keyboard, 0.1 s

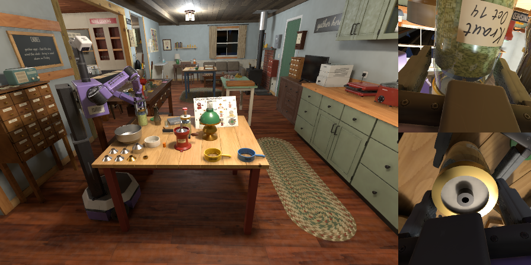R -594 555 1752, -1 100 0, 61 0 79, 89. L -599 616 1768, 30 18 -94, 95 0 30, 94. Base. Camera 730, -1 43 90, 100 2 0

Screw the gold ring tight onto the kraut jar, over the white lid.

R> e11 x16 L> d1 s1
